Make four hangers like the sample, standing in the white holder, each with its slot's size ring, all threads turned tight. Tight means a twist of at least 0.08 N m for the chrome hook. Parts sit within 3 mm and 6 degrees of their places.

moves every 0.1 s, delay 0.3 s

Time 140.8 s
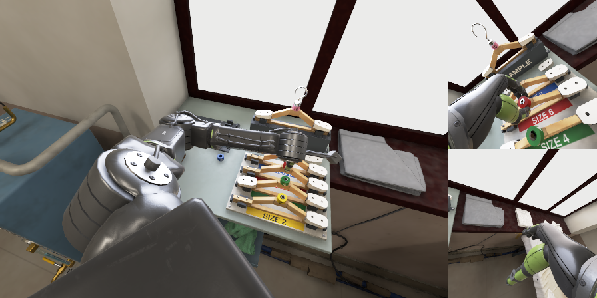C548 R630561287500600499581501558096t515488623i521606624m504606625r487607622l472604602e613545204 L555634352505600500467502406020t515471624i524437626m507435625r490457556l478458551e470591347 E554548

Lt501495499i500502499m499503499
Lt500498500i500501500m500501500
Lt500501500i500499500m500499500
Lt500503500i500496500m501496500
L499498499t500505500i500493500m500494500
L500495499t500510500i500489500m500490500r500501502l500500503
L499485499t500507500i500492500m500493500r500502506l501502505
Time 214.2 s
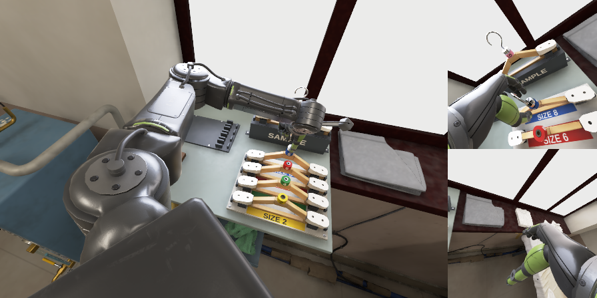C548 R630561287500600499581501558096t515488623i521606624m504606625r487607622l472604602e613545204 L559625367501600499501499400041t514481625i524426625m506426625r490460566l478461560e486564355 E554548

hold
hold
hold
hold
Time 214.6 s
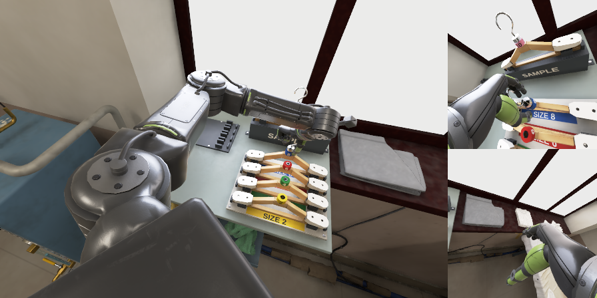C548 R630561287500600499581501558096t515488623i521606624m504606625r487607622l472604602e613546204 L560629367500600499519499402041t514481625i524426625m506426625r490460566l478461560e489566353 E554548

hold
L500499499
L500499500
hold
L500499499
hold
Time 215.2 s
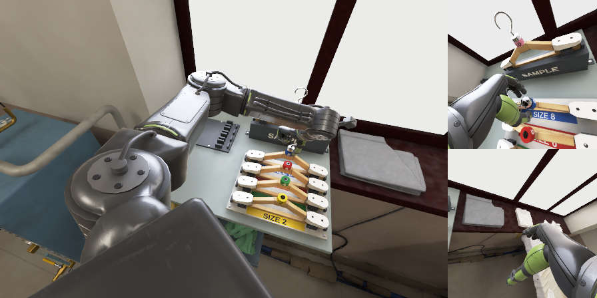C548 R630561287500600499581501558096t515488623i521606624m504606625r487607622l472604602e613546204 L560629367500600499519499402041t514481625i524426625m506426625r490460566l478461560e490566353 E554548

hold
L500500499t501492500i500506500m500507500
Lt501487500i500511500m500512500
L500500499t500488500i500511500m500512500
L499499499500503500500t500498499i500503500m500501499
L499499499500518500500t501489496i499504498m500504497r500500499l500500499
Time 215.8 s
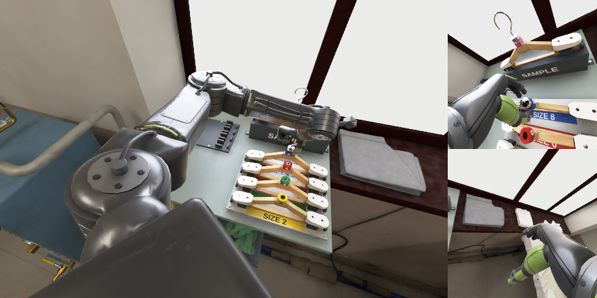C548 R630561287500600499581501558096t515488623i521606624m504606625r487607622l472604602e613546204 L560630368500600499519499402033t515477625i524429625m506430625r490460566l478461560e490566353 E554548

L500500500500534500500t503472489i498511496m500511495r500500497l501500497e474493506
L499499500500546500500t505461480i497519492m499518491
L499499499500553499500t504463481i497520492m499518491r500500497l501499497
L499499499500552499500t504463481i497522492m500519491r500500497e462491502
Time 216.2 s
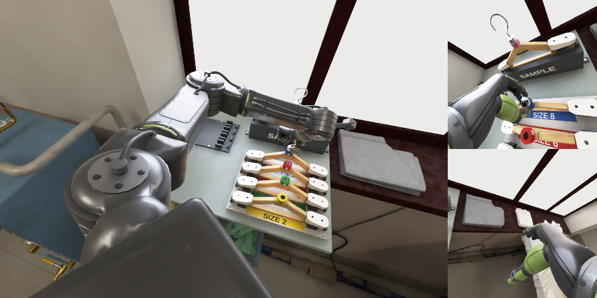C548 R630561287500600499581501558096t515488623i521606624m504606625r487607622l472604602e612546204 L560630368499600499499499400018t516469624i524435625m506437624r490460565l478461559e483565355 E554548

L500499499500549500500r500500497l500500498e474486501
L501499499500543500500r500500497l500500498
L501499499500535499500
L501499499500531499500t502464482i498519493m497516492r500499497l500499498
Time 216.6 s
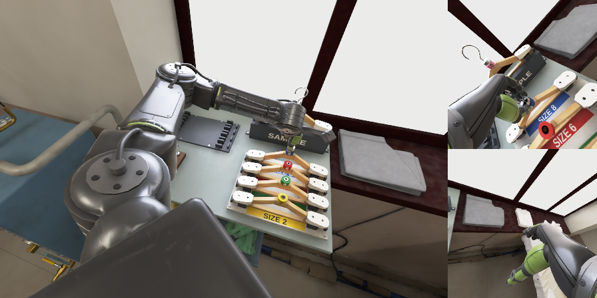C548 R630561287500600499581500558096t515488623i521606624m504606625r487607622l472604602e613546204 L561630368499600499431499428016t517467623i523435625m507438624r490460561l479460555e468560356 E554548

L501499499500530500500t502467484i498517494m497515493l500499498
L501499499500530500500t501469485i498516494l500499498
L501499499500530500500t502470486m499513494r499499499
L501499498501530500500t502470487i497515495l500499499e509515499
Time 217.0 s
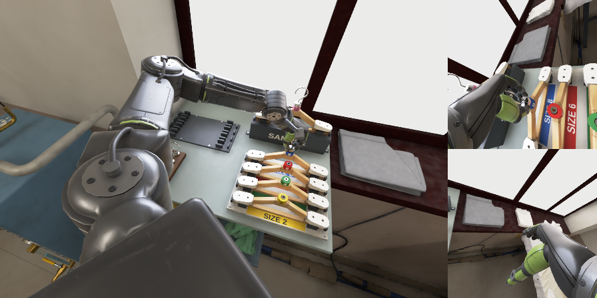C548 R630561287500600499581501558096t515488623i521606624m504606625r487607622l472604602e613546204 L561630368500600499404499473016t517467624i524436625m507438624r490460558l479459553e465558356 E554548

L501499497501531500500t502471487r500499499e512522498
L501499497500539500500m501512495r500498499e524527497
L501499497499546500500
L501499497500551500500
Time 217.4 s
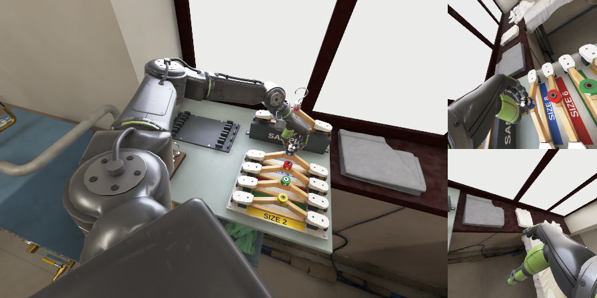C548 R630561287500600499581501558096t515488623i521606624m504606625r487607622l472604602e613546204 L561630369500600500402500518015t515468624i524436625m505439624r490459557l478458551e468564356 E554548

L501500497500555501500
L501499496500551501500
L500499496500542501500
L499499496500527501500
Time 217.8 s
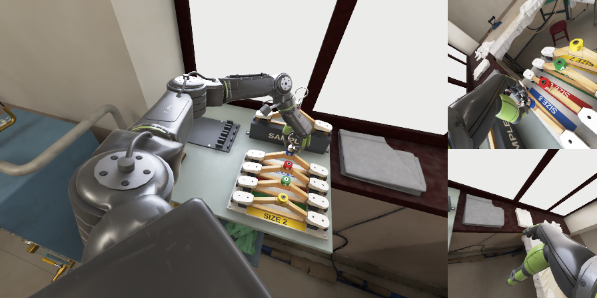C548 R630561287500600499581501558096t515488623i521606624m504606625r487607622l472604602e613545203 L562630369501600500437501577016t516467623i524436625m506438624r490457556l478458551e489570353 E554548

L499499496501512501500t501472488
L499499497501503501500
hold
hold
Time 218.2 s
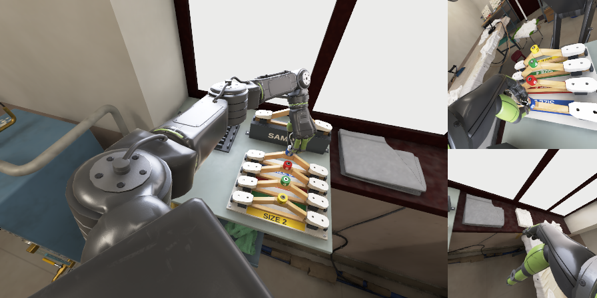C548 R630561287500600499581501558096t515488623i521606624m504606625r487607622l472604602e613545204 L561630368501600499483501599016t516468623i524436625m506439624r490457556l478458551e504569348 E554548

L499499498t501475490i498514495m499511495
L500499499500500500500t500488496i499506498m500505498
Lt500501500i500499500m500499500
L499498498t500502500i500497500m500497500
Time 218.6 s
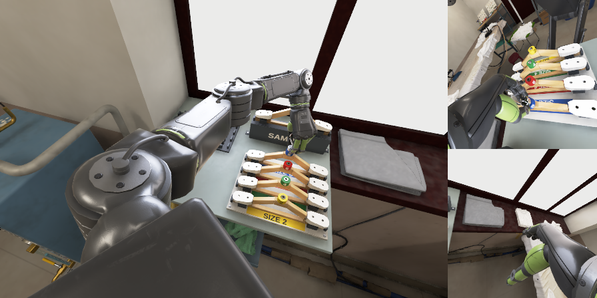C548 R630561287500600499581501558096t515488623i521606624m504606625r487607622l472604602e613545204 L562630368500600499484501599016t516468623i524436625m506439624r490457556l478458551e505569347 E554548

L499496498t500504500i500495500m500495500
L499494498t499512500i500489500m500488500r500501502l500501501
L499490498501498500500i499491500m500490501r500502506l501502505e497493503
L499488498501493500500t499507500i499496500m500494501r500501505l500501503
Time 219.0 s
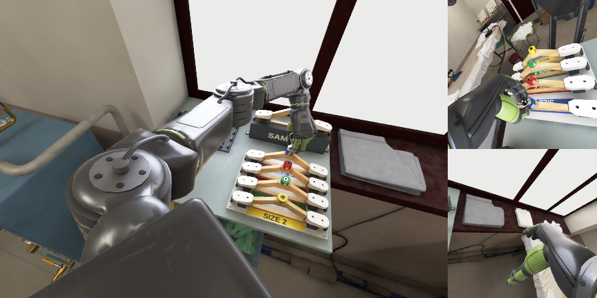C548 R630561287500600499581501558096t515488623i521606624m504606625r487607622l472604602e613545204 L562629368500600499484501599021t516470624i525433625m506436624r490457556l478458551e506569347 E554548

L499489499500483500500i499501500r500501503l501502505
L499493500500472500500r500500502l500501504
L498496501500459500500r500500502
L497498500500450500500r500500502l500500502e443499512
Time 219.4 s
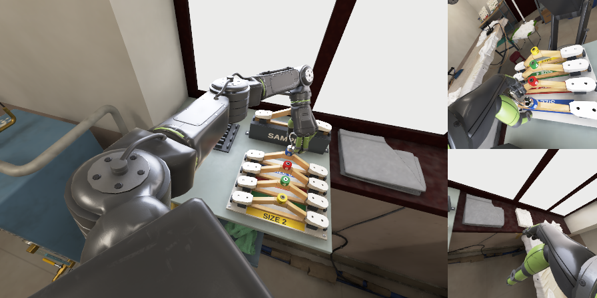C548 R630561287500600499581501558096t515488623i521606624m504606625r487607622l472604602e613546204 L562626368500600500477500597041t515481624i524425625m506426625r490459561l478460555e499567350 E554548

L497498500500449499500r500500502
L497498498500452499500r500500502l501500501
L498499498500457499500
L499499498500463499500r500501501
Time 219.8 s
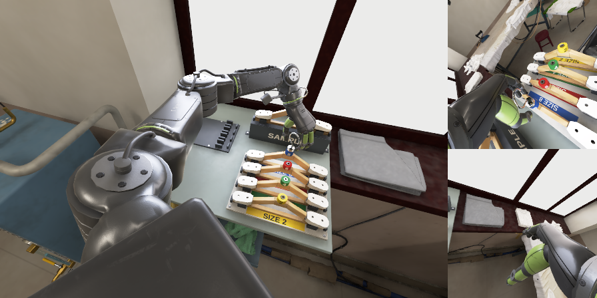C548 R630561287500600499581501558096t515488623i521606624m504606625r487607622l472604602e613545203 L561625369499600500423499564040t515481624i524426625m506426625r490459564l478461559e476566355 E554548

L499499498500465499500r500501501e485490500
L499499498500466500500
L499498498500466500500
L498499497500467500500
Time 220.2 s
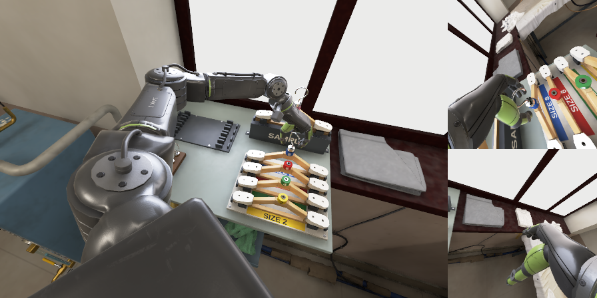C548 R630561287500600499581501558096t515488623i521606624m504606625r487607622l472604602e613545204 L561625369499600500400500507040t515481624i524426625m506426625r490460565l479461560e464562356 E554548

L498498498500466499500
L499498498500461500500
L500498498500456500500
L500499497500451500500
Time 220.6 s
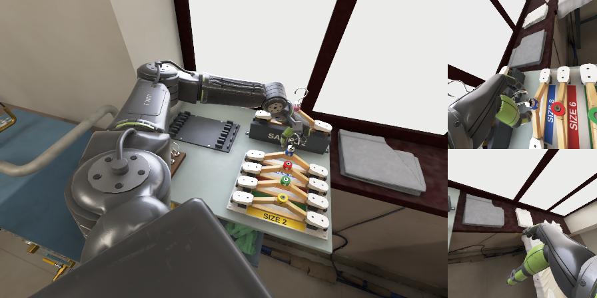C548 R630561287500600499581501558096t515488623i521606624m504606625r487607622l472604602e613546204 L560625368499600499409499458040t515481624i524426625m506426625r490460566l479461560e463562356 E554548

L500499497501447500500
L500501497501450500500e544508497
L501503497500459500500
L502506498500473501500
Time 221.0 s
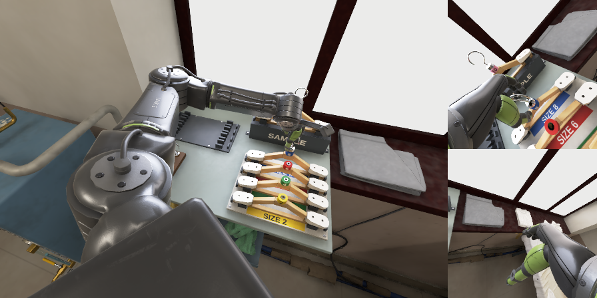C548 R630561287500600499581501558096t515488623i521606624m504606625r487607622l472604602e613546204 L560625368500600499457499410040t515481624i524426625m506426625r490460566l479461560e475566355 E554548

L501510499500488501500
L500507500
hold
L499500499
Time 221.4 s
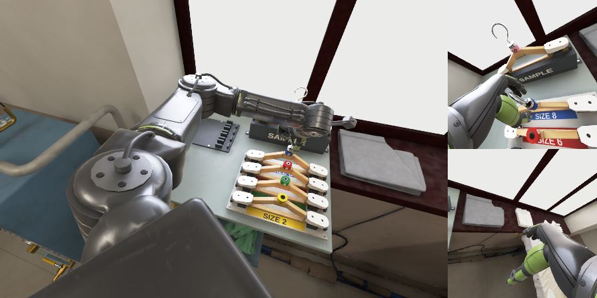C548 R630561287500600499581501558096t515488623i521606624m504606625r487607622l472604602e613546204 L560628368500600499508499400040t515481624i524426625m506426625r490460566l479461560e486569354 E554548

hold
Lm500501500
L500499499t500489500i500511500m500512500
L500500498
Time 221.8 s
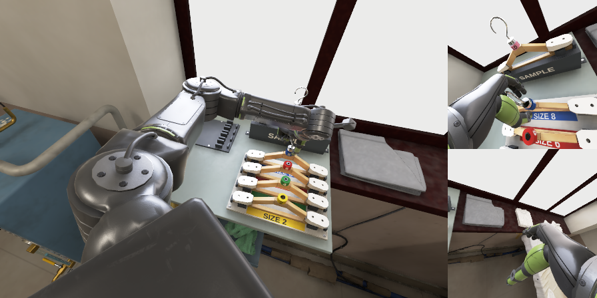C548 R630561287500600499581501558096t515488623i521606624m504606625r487607622l472604602e613545204 L560629368500600499508499400040t515481624i524426625m506426625r490460566l479461560e487570353 E554548

L500501498t500490500i500512500m500512500
Lt500492500i500505500m500505500
L499499499500510500500t500494498i499503499m500503498
L500500499500527500500t502478492i498510496m499510495r500499498l500500498
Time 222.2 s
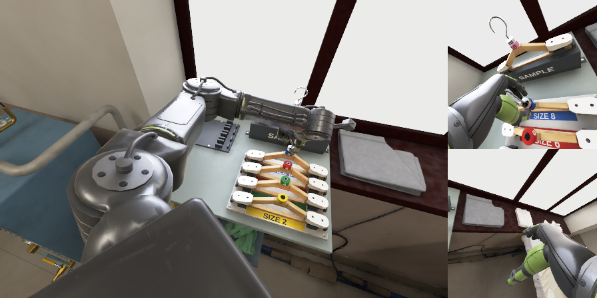C548 R630561287500600499581501558096t515488623i521606624m504606625r487607622l472604602e613546204 L560630368500600499508499400021t515472624i524435625m506436625r490460566l479461560e487570353 E554548

L500500499500541500500t504465483i497518492m499517490r500500497
L499500499500550500500t505464483i497519492m499518491r500500497l501500497e462490504
L499499499500551500500t505462481i497522491m500520490r500500497
L499499499500547500500r500500497l501499498
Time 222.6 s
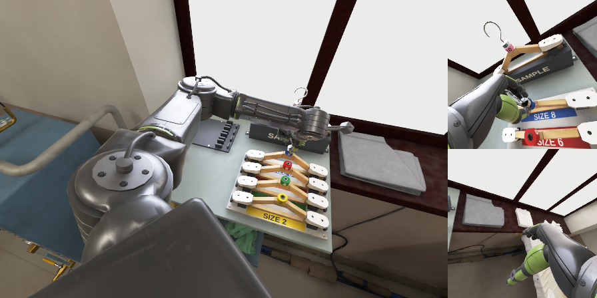C548 R630561287500600499581501558096t515488623i521606624m504606625r487607622l472604602e613546204 L561630368500600499481499402017t515469623i523437625m506439625r490459565l479461559e478568355 E554548

L500500499500543500500t503463482m499519491r500500497l500500498e483488501
L501500499500538500500t503465483i496518493m495517492r500500497l500500498
L501500499500534500500t503468486i496515495m495515493l500500498
L500500499500531500500t503472488i497514495m496514494r500499497l500499498
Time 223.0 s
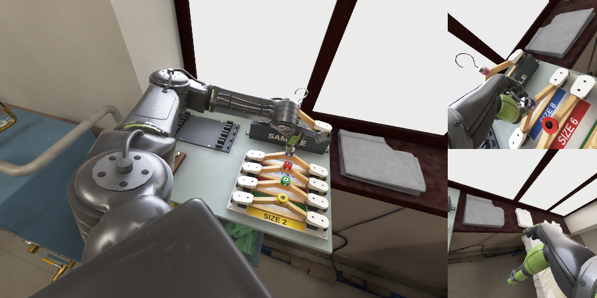C548 R630561287500600499581501558096t515488623i521606624m504606625r487607622l472604602e613546204 L561630368499600499420499440016t516470624i525438625m510440624r490460561l479460556e465563356 E554548

L500500500500531500500t503475490i498514495m500512495l500499498
L500500499500531500500t502476491i498514495l500499498
L500500498500532500500t501477491i498513495m500511495r499499499
L500500499500534500500t501477492i498513496l500499499e519520498
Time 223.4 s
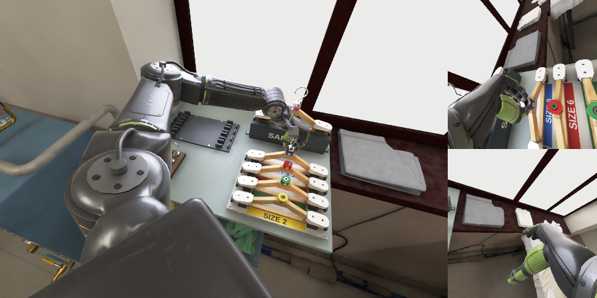C548 R630561287500600499581501558096t515488623i521606624m504606625r487607622l472604602e613545204 L561629368500600499401500486016t516469624i524437625m506440625r490459558l479460553e465562356 E554548

L500500498500541501500r500498499e529525496
L500500497500548501500t501476491
L500500498500552500500
L500500498500554500500
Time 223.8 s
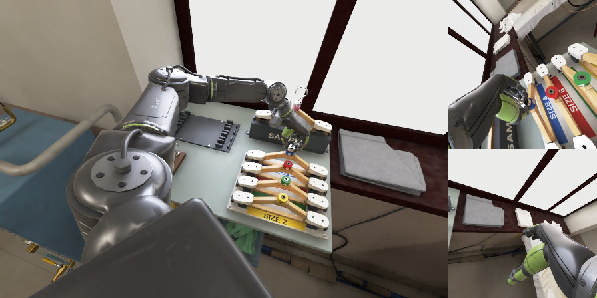C548 R630561287500600499581501558096t515488623i521606624m504606625r487607622l472604602e613546204 L561630369500600499407500536016t516469624i525438625m506440625r490458556l478459551e472569355 E554548

L500500497500548501500t502475490i497514495
L499500497501538501500
L499499497501522501500
L499499498501509501500
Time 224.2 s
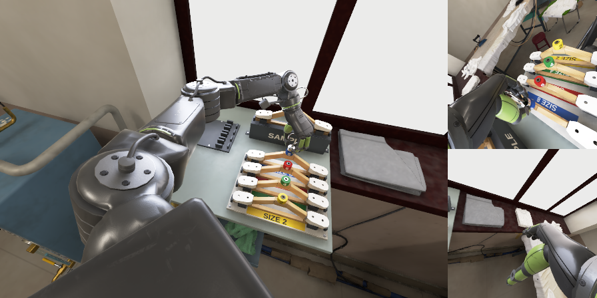C548 R630561287500600499581501558096t515488623i521606624m504606625r487607622l472604602e613545204 L562630368501600499458502591016t516470624i525438625m506440625r490457556l478458551e497571350 E554548

Lt501474490m499512495
hold
Lt501479493i498512496m500510496
Lt500492498i499505499m501504499
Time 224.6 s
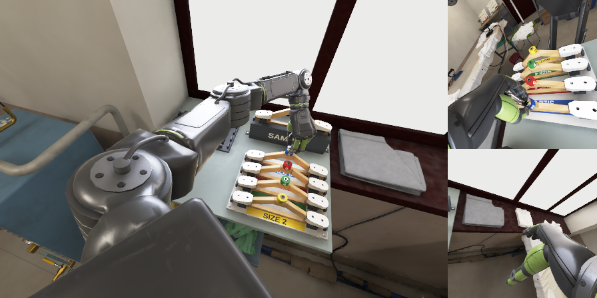C548 R630561287500600499581501558096t515488623i521606624m504606625r487607622l472604602e613545204 L562630368501600499484501599016t516469624i524438625m506440625r490457556l478458551e505570347 E554548

L500499499500500500500t500501500i500499500m500499500
Lt500503500i500497500m500497500
Lt500504500i500495500m500495500
L499496498t499511500i500488500m500486500r500501502l500501501e501495500
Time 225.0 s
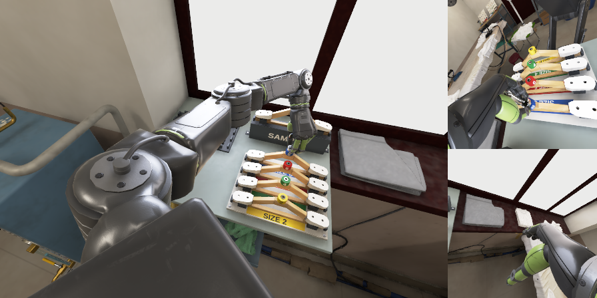C548 R630561287500600499581501558096t515488623i521606624m504606625r487607622l472604602e613545204 L562630368501600498484502599018t516471624i524437626m506439625r490457556l478458551e506570347 E554548

L498493498t499508500i499490500m500489500r500502506l501502505
L499490499501498500500i499494500r500501504l500501504
L500489499501494501500i500499500r500501503l500501503
L500489499501484501500i500501500r500502504l501502503
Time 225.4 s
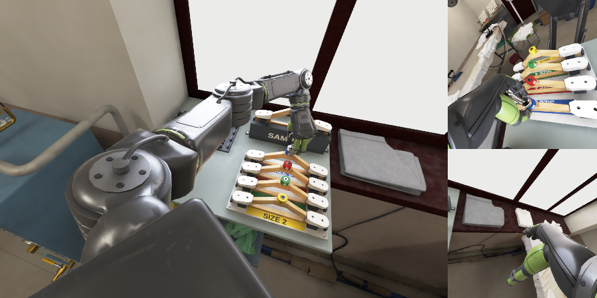C548 R630561287500600499581501558096t515488623i521606624m504606625r487607622l472604602e613545203 L562629368501600498484502599038t516480624i524426626m506427625r490458558l478460553e505568348 E554548

L499492500501473500500
L498496501500461500500l501501502
L497498501500451499500r500500502l500500501e443500512
L497498500500449499500
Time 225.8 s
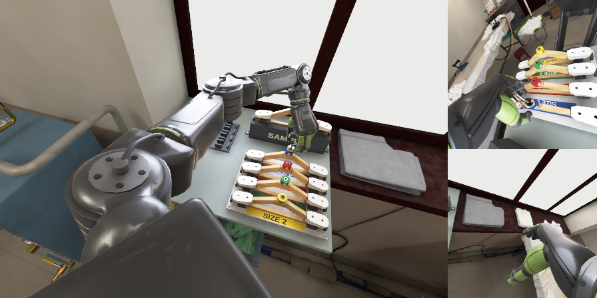C548 R630561287500600499581501558096t515488623i521606624m504606625r487607622l472604602e612545204 L562625369500600500462500592041t515481624i524426626m506426625r491461564l479462557e495568352 E554548

L497498498500451499500l500499501
L498499498500456499500r499499501
L499499498500461499500l500499501
L499498498500465500500
